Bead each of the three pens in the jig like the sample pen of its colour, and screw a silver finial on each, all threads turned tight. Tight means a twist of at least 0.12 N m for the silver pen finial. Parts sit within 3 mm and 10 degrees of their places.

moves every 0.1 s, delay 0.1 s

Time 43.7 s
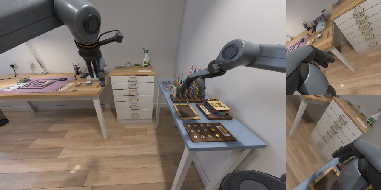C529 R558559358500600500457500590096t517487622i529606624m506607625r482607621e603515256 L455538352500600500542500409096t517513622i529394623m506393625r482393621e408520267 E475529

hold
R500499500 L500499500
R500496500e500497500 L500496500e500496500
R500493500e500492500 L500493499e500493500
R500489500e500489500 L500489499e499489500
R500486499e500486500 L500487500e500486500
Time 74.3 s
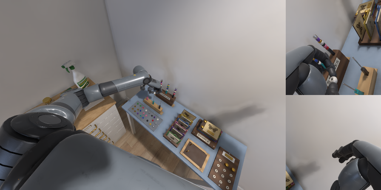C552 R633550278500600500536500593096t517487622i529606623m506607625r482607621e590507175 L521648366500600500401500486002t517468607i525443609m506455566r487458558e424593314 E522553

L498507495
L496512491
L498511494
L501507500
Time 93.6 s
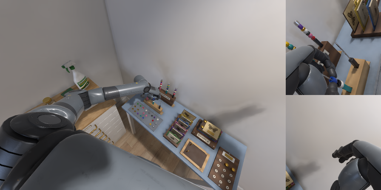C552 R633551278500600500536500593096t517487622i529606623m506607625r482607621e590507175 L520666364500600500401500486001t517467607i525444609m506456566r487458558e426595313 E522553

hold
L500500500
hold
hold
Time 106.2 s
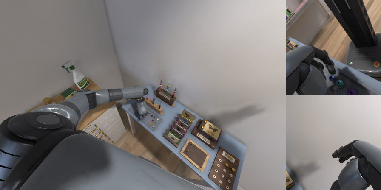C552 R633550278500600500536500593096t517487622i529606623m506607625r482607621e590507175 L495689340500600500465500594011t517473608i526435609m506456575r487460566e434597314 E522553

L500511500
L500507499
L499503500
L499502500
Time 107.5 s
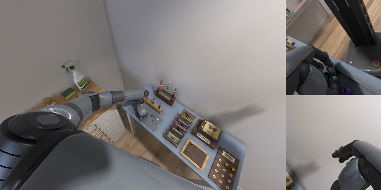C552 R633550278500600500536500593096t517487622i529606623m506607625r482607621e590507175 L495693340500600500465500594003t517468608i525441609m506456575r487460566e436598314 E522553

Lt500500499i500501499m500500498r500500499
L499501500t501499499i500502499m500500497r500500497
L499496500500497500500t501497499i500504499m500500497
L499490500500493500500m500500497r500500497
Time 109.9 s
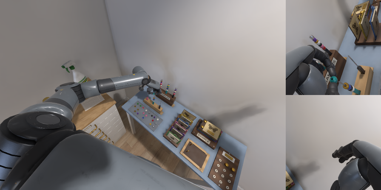C552 R633550278500600500536500593096t517487622i529606623m506607625r482607621e590507175 L520648366500600500401500487003t517468607i525442609m506456568r487459561e422587317 E522553

L500500500
hold
hold
hold
L500501500
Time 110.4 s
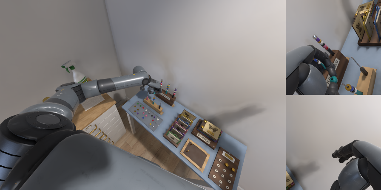C552 R633550278500600500536500593096t517487622i529606623m506607625r482607621e590507175 L520648366501600500401500486003t517468607i525442609m506456568r487459561e422587317 E522553

L499501500
hold
hold
hold
L499506497
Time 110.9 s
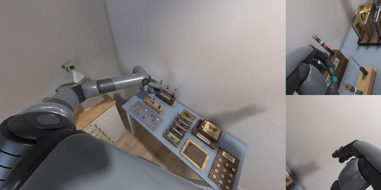C552 R633550278500600500536500593096t517487622i529606623m506607625r482607621e590507175 L520648366501600500401500486003t517468607i525442609m506456568r487459561e422587317 E522553

L499512495
L500512497
L502507502
L502505503
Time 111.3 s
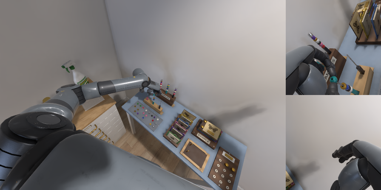C552 R633550278500600500536500593096t517487622i529606623m506607625r482607621e590507175 L520653365500600500401500486003t517468607i525442609m506456568r487459561e422589316 E522553

L503505503
L502507501
L500509500
L499511498
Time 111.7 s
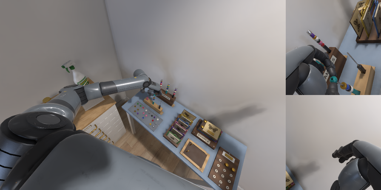C552 R633550278500600500536500593096t517487622i529606623m506607625r482607621e590507175 L521655365500600500401500486003t517468607i525442609m506456568r487459561e424590316 E522553

L499513497
L499512498
L499509499
hold
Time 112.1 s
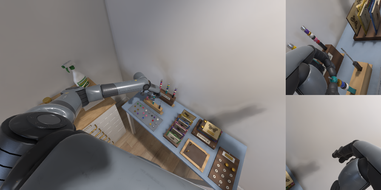C552 R633550278500600500536500593096t517487622i529606623m506607625r482607621e590507175 L521660365500600500401500486003t517468607i525442609m506456568r487459561e425592315 E522553

L500501500
L500500500
hold
Lt500499500
Li500501500
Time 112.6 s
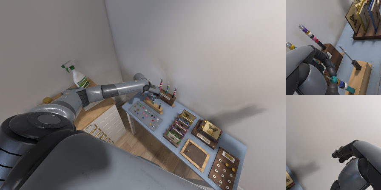C552 R633550278500600500536500593096t517487622i529606623m506607625r482607621e590507175 L520661365500600500401500486003t517468607i525442609m506456568r487459561e425592315 E522553

Lt500501500i500499500
Lt500501500i500498500
Lt500502500i500498500
Lt500503500i500497500
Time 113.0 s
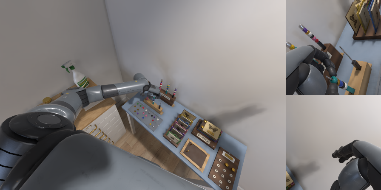C552 R633550278500600500536500593096t517487622i529606623m506607625r482607621e590507175 L520661365500600500401500486005t517469608i525440609m506456568r487459561e425592315 E522553

Lt500504500i500495500m500500501r500500501
Lt500502500m500500504r500501503
Li500497500m500500505r500501504
Lm500500504r500501504
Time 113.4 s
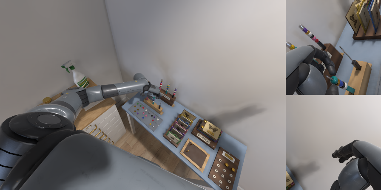C552 R633550278500600500536500593096t517487622i529606623m506607625r482607621e590507175 L520661365500600500401500486010t517472608i526436609m506456571r487459563e425592315 E522553

L500498499500501501500m500500503
L500490496500507501500
L499482492500514500500
L498486484500518499500
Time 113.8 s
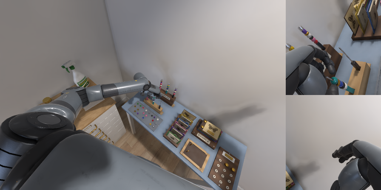C552 R633550278500600500536500593096t517487622i529606623m506607625r482607621e590507175 L520658363500600500400500493010t517472608i526435609m506456575r487460566e424589316 E522553

L497497477500518500500
L496506474500518500500
L496511476500518500500
L497513477499518500500
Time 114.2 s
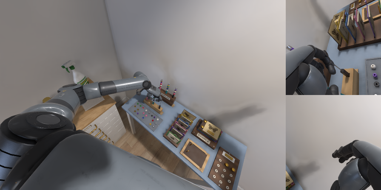C552 R633550278500600500536500593096t517487622i529606623m506607625r482607621e590507175 L519658354500600501402500520010t517472608i526435609m506456575r487460566e422589316 E522553

L497514477499518500500
L497515477500518501500
L497515477500518501500
L497514477500517500500
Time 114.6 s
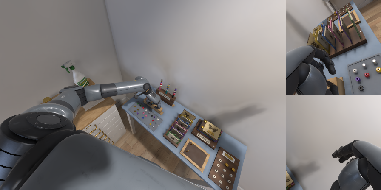C552 R633550278500600500536500593096t517487622i529606623m506607625r482607621e590507175 L518664344500600500411500546010t517472608i526435609m506456575r487460566e424591315 E522553

L496514477500517500500
L496515477500518500500
L497515478499518500500
L497516478499518501500
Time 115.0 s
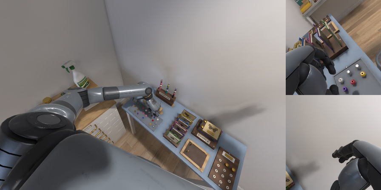C552 R633550278500600500536500593096t517487622i529606623m506607625r482607621e590507175 L516670334501600500427500568010t517472608i526435609m506456575r487460566e427593315 E522553

L497517480500517501500e511503502
L497520482500517500500
L498521484500518500500
L498524488500518500500
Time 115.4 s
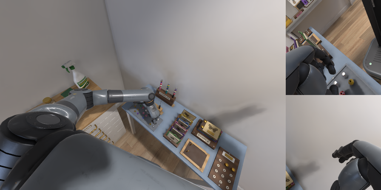C552 R633550278500600500536500593096t517487622i529606623m506607625r482607621e590507175 L515678325500600500447500585010t517472608i526435609m506456575r487460566e432595315 E522553

L498523492500516500500
L499514496500510500500
L500504499
hold
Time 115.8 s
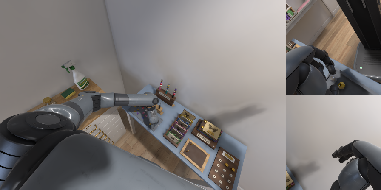C552 R633550278500600500536500593096t517487622i529606623m506607625r482607621e590507175 L514686322500600500465500594010t517472608i526435609m506456575r487460566e437598315 E522553

hold
L500506500
L500512501
L500516501
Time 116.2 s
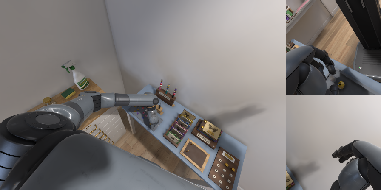C552 R633550278500600500536500593096t517487622i529606623m506607625r482607621e591507175 L514688322500600500465500594010t517472608i526435609m506456575r487460566e439599314 E522553

L500515500
L500511500
L500507500
hold
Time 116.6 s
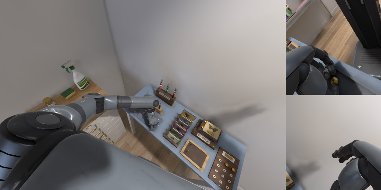C552 R633550278500600500536500593096t517487622i529606623m506607625r482607621e590507175 L514693323500600500464500593010t517472607i526435609m506456575r487460566e441600313 E522553

Lt501500500
hold
hold
Lt500495500i499504500
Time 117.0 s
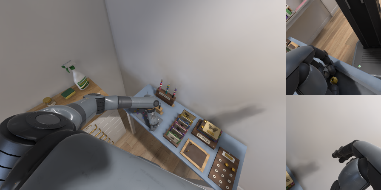C552 R633550278500600500536500593096t517487622i529606623m506607625r482607621e590507175 L514693323500600500465501594010t517472607i526435609m506456575r487460566e442601313 E522553

hold
Li500505500
Li500505500
Li500505500
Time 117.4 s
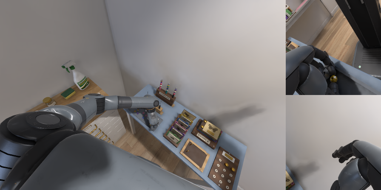C552 R633550278500600500536500593096t517487622i529606623m506607625r482607621e590507176 L515693323501600499465501594004t517468607i525439609m506456575r487460566e442601313 E522553

Lt500498500i500505500
Lt500501499i500501499
Lt501499499i500502499m500500497r500500497
L499500501501499501500
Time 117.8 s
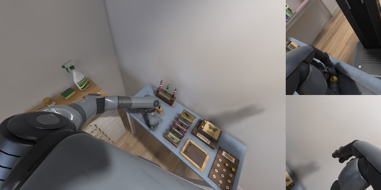C552 R633550278500600500536500593096t517487622i529606623m506607625r482607621e590507175 L515693323501600500464501593003t517468607i525441608m506456575r487460566e442601313 E522553

L499494501500496501500t501496499i500503499m500500497r500500497
L499486503500491500500m500500497r500500497
L500477507500485499500t500497500m500500497r500500497
L501472510500482500500t500498500i500502500m500500497r500499498
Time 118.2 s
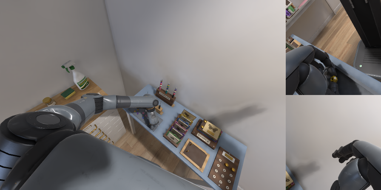C552 R633550278500600500536500593096t517487622i529606623m506607625r482607621e590507175 L514689323500600500455500590002t517467607i525442608m506456570r487460562e436599313 E522553

L502471514500481500500e479488504
L503474518500481500500
L503476521500481500500i500502499
L503479522500481500500
